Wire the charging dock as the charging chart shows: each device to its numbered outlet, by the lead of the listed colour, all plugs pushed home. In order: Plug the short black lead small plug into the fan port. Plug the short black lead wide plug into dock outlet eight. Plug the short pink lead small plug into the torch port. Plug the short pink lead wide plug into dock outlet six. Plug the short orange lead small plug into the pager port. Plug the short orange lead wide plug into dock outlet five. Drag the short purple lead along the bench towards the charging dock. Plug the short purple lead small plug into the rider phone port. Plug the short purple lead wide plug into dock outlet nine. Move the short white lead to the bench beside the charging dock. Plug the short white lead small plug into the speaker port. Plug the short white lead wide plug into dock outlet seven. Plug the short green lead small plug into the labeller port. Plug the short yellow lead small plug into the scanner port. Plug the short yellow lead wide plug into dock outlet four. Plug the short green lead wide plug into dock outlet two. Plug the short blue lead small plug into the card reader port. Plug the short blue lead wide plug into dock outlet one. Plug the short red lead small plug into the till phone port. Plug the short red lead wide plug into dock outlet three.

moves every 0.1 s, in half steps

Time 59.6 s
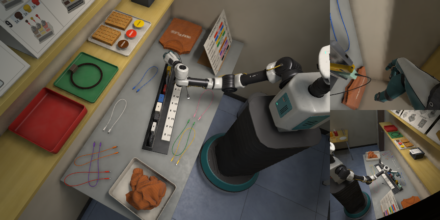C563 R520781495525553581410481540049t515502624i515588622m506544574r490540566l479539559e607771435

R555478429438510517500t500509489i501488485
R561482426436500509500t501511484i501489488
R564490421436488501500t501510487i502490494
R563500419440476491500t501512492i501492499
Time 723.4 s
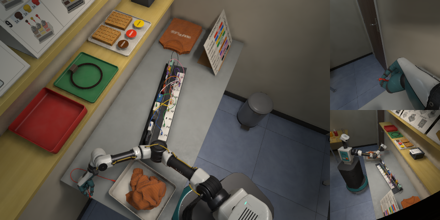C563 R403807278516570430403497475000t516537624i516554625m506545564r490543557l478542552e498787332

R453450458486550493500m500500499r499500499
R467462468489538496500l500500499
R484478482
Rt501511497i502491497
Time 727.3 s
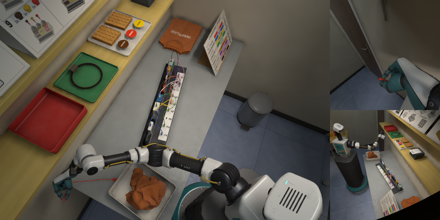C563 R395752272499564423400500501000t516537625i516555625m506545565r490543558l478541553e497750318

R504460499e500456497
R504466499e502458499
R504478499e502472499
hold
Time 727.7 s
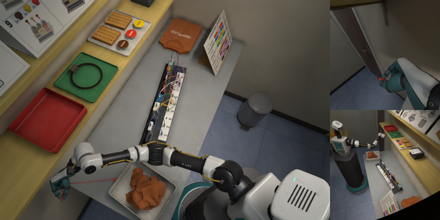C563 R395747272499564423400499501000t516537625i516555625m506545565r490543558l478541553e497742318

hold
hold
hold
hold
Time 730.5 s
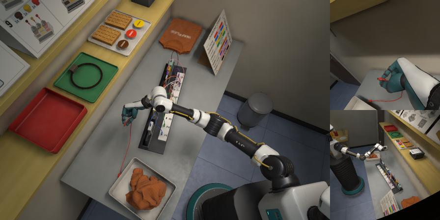C563 R457747359464564432411499546000t516537624i516556626m506544566r490542559l479541554e568742353

hold
hold
hold
hold
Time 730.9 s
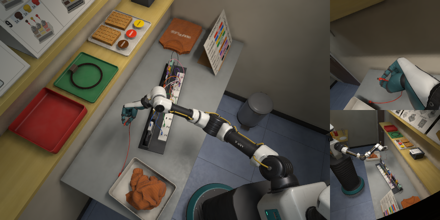C563 R456748359464564432411500546000t516537624i516556626m506544566r490542559l479541554e568742353

hold
hold
hold
hold
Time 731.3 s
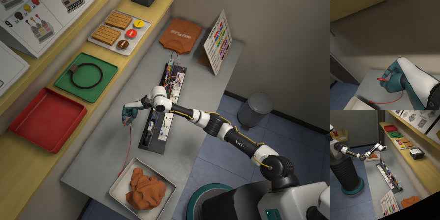C563 R456747359464564432411500546000t516537624i516556626m506544566r490542559l479541554e568742353

hold
hold
hold
hold
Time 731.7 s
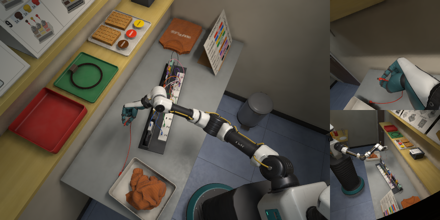C563 R456747359464564432411500546000t516537624i516556626m506544566r490542559l479541554e568742353

hold
hold
hold
hold
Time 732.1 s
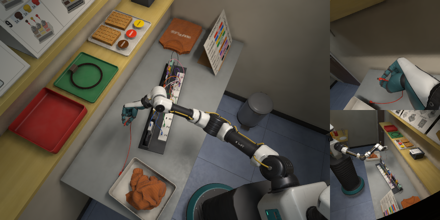C563 R456747359464564432411500546000t516537624i516556626m506544566r490542559l479541554e568742353

hold
R503496497
R501492496t501506498i501493497
R494468487493500506500t501507498i501492497m500501499r500501499l500500499
R486438475485500511500t501508498i501491497r500501498
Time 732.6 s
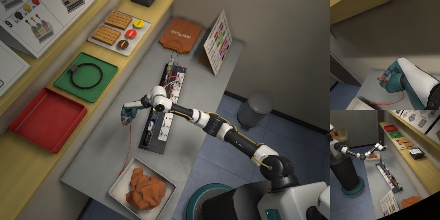C563 R455744358463562431411499546000t517537624i516555625m506544565r490542559l478541553e568742353

R485416468481500514500m500501498l500501498
R489410470481500514500r500501498
R494418476484500513500
R499430482485500511500
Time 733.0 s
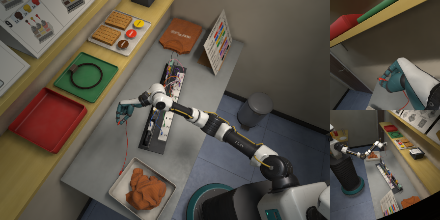C563 R452728353458549424412497547000t517537625i516555626m506545564r490543557l478542552e565739352

R501440487488500508500
R504448489491498507500
R506452490493498506500
R508456490494498504500
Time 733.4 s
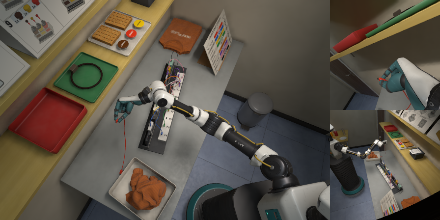C563 R452718351457542421411496546000t517537625i516555626m506545564r490543557l478542551e564737352

R511454489494498504500
R511456489494496504500
R513456490494496504500
R514456491495496502500
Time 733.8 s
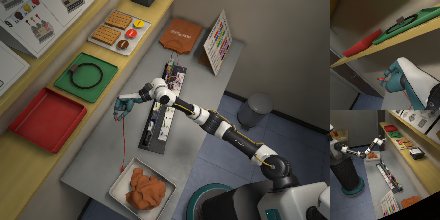C563 R454710349457538418410495544000t517537625i516555626m506545564r490543557l478542551e563734353

R517456490497496503500
R518456488497496503500
R520456487497494503500
R523454486496494500500
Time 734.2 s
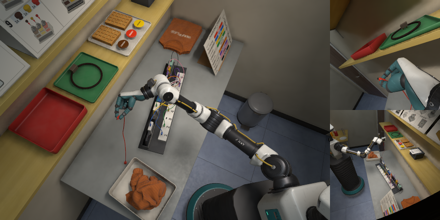C563 R457702347460535416409495541000t517537625i516555626m506545564r490543557l478542551e563732354

R526454483496492500500
R532450480497492501500
R547438474500486500500
R565426466501482498500
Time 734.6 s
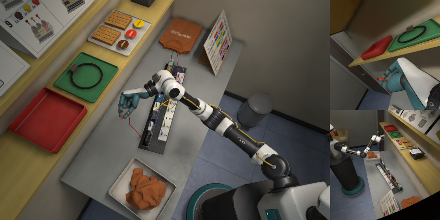C563 R464692343466534412406496535000t517537625i516555626m506545564r490543557l478542551e564729356

R583422460502478494500
R590426459505476493500t500511496i502490496m500500499r500500499
R589434460509478495500t500513495i502488495
R584442463509480495500t501515495i503486495
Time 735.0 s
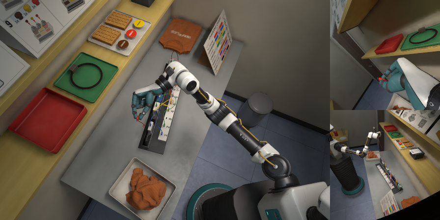C563 R481678335480538410402499521000t516538624i516554625m506545563r490543556l478542551e568722360

R574452467508482497500t501516494i503485494
R558462474506486496500t501517493i503483493
R535476484504492500500t501518493i502481492
R514488491t501512496i500487495l500500499
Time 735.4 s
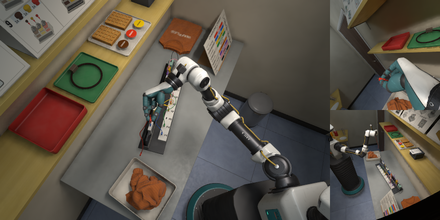C563 R492672331488542410401499513000t516538624i517555626m506545563r490543556l478542551e570718362

R501496496500498500500t501507498i500492497
hold
hold
hold
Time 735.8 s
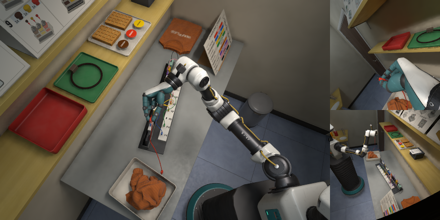C563 R491672331488542410401500513000t516537624i516555626m506545563r490543556l478542550e570718362

hold
R503496497
hold
hold
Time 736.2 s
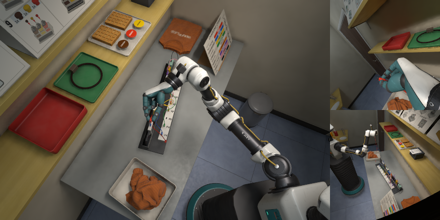C563 R491672331488542410401500513000t516537624i516555626m506545563r490543556l478542550e570718362

hold
hold
hold
hold
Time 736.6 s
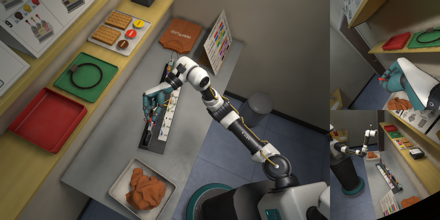C563 R491672331488542410401500513000t516537624i516555626m506545563r490543556l478542550e570718362

hold
hold
hold
hold
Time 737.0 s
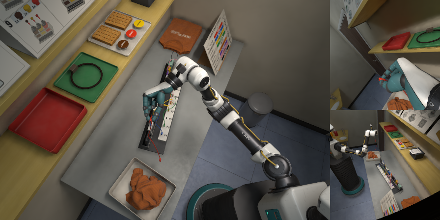C563 R491672331488542410401500513000t516537624i516555626m506545563r490543556l478542550e570718362

hold
hold
hold
hold
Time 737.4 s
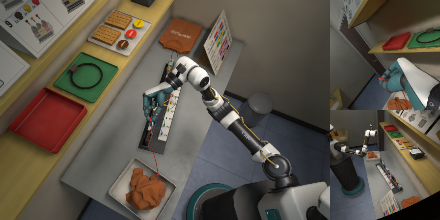C563 R491672331488542410401500513000t516537624i516555626m506545563r490543556l478542550e570718362

hold
hold
hold
hold
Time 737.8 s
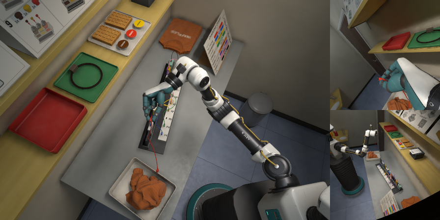C563 R491672331488542410401500513000t516537624i516555626m506545563r490543556l478542550e570718362

hold
hold
hold
hold
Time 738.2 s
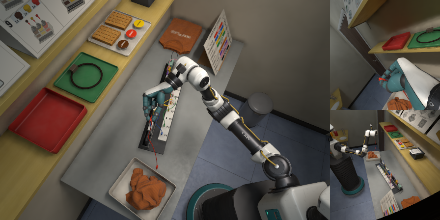C563 R491672331488542410401500513000t516537624i516555626m506545563r490543556l478542550e570718362

hold
hold
hold
hold
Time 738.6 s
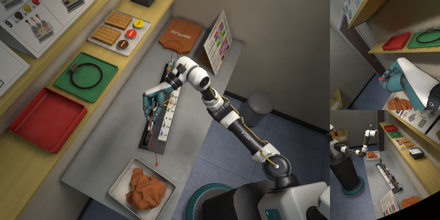C563 R491672331488542410401500513000t516537624i516555626m506545563r490543556l478542550e570718362

hold
hold
hold
hold
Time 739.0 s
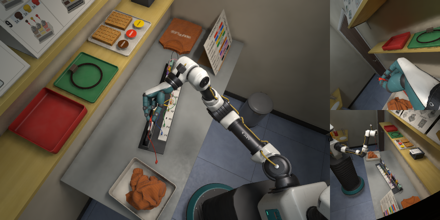C563 R491672331488542410401500513000t516537624i516555626m506545563r490543556l478542550e570718362

hold
hold
hold
hold
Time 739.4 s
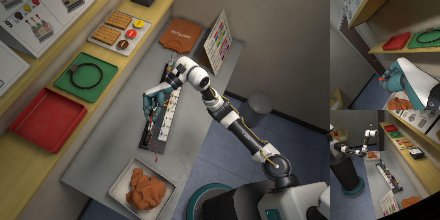C563 R491672331488542410401500513000t516537624i516555626m506545563r490543556l478542550e570718362

hold
hold
hold
hold
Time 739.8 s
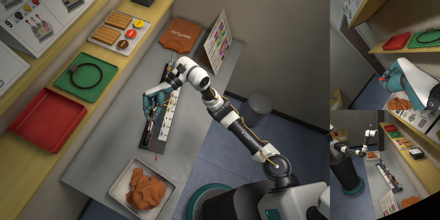C563 R491672331488542410401500513000t516537624i516555626m506545563r490543556l478542550e570718362

hold
hold
hold
hold
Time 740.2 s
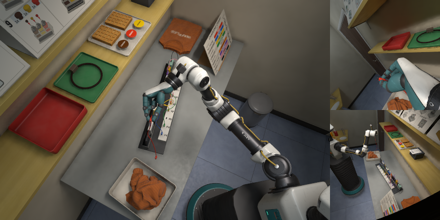C563 R491672331488542410401500513000t516537624i516555626m506545563r490543556l478542550e570718362

hold
hold
hold
hold
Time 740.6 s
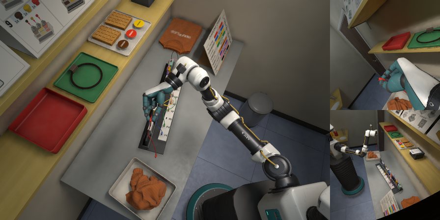C563 R491672331488542410401500513000t516537624i516555626m506545563r490543556l478542550e570718362

hold
hold
hold
hold
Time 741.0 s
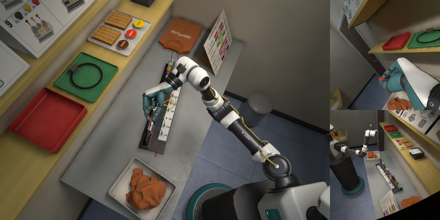C563 R491672331488542410401500513000t516537624i516555626m506545563r490543556l478542550e570718362

hold
hold
hold
hold
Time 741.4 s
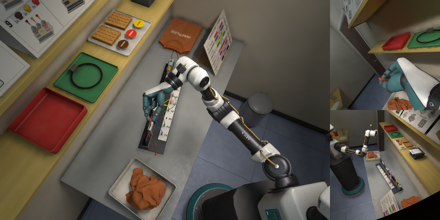C563 R491672331488542410401500513000t516537624i516555626m506545563r490543556l478542550e570718362

hold
hold
hold
hold
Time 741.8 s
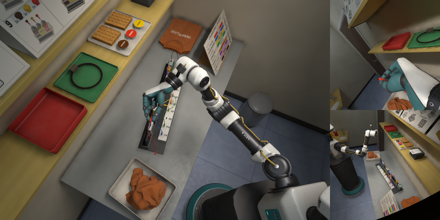C563 R491672331488542410401500513000t516537624i516555626m506545563r490543556l478542550e570718362

hold
hold
hold
hold
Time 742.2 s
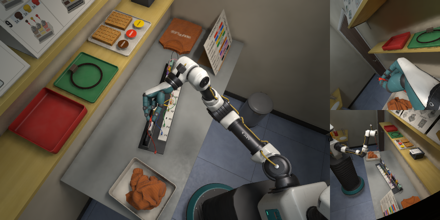C563 R491672331488542410401500513000t516537624i516555626m506545563r490543556l478542550e570718362

hold
hold
hold
hold
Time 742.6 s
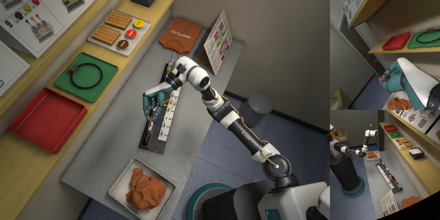C563 R491672331488542410401500513000t516537624i516555626m506545563r490543556l478542550e570718362

hold
hold
hold
hold
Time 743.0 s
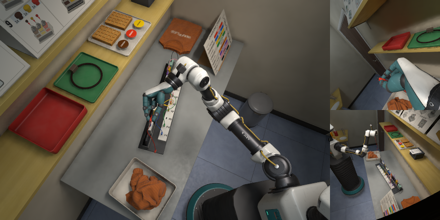C563 R491672331488542410401500513000t516537624i516555626m506545563r490543556l478542550e570718362

hold
hold
hold
hold
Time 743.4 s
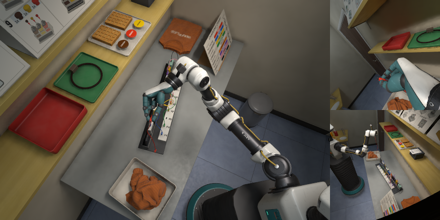C563 R491672331488542410401500513000t516537624i516555626m506545563r490543556l478542550e570718362

hold
hold
hold
hold
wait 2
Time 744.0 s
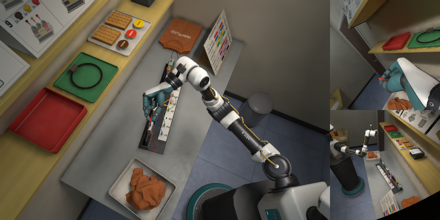C563 R491672331488542410401500513000t516537624i516555626m506545563r490543556l478542550e570718362

R522496478501486498500
R542496459502468494500
R561494440502452494500
R565494435500446496500t501511496i502490496
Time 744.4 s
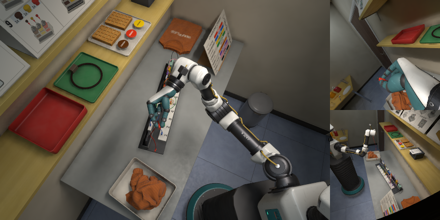C563 R501672323510543410401503490000t516537624i516555626m506545563r490543556l478542550e568717361

R565496434499442497500t501513496i502488496
R565496435500442500500t501514495i502486495
R558496441499446502500t501516494i502484494
R548496450499452504500t502517493i504482492
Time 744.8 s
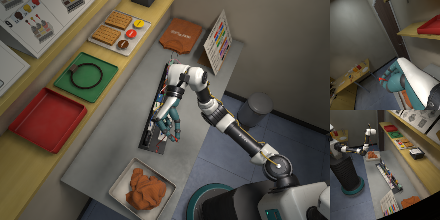C563 R514672312542542420411502455000t516538624i516555626m506545563r490543556l478542550e562717357

R540496460499460504500t502518493
R530496467499470504500t501515494i501484493
R519496480499482502500t504509497i492491496
Rt504503499i491496498
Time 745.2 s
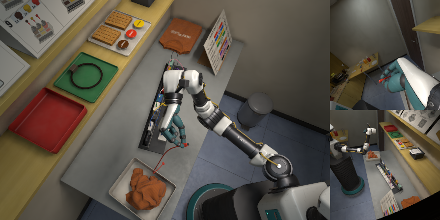C563 R519672307555542428421500439000t509540623i519553625m506545563r490543556l478542550e558718353

hold
Rt506507498
Rt505508498i501492497
hold
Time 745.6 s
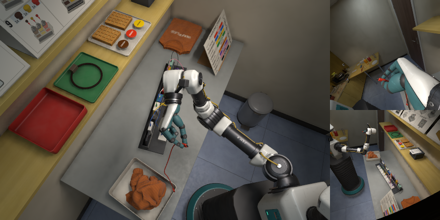C563 R519672307556542428421500439000t510538624i516554625m506545563r490543556l478542550e558718352

Rt503508498
hold
hold
Rt502509497l501500501
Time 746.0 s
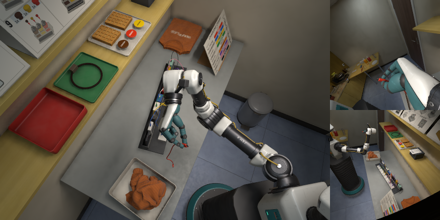C563 R519672307555542428421500439000t510538624i516554625m506545563r490543556l478542550e558718352

hold
R503502497
R503530497500498500500
R503566497502496501500t503507498
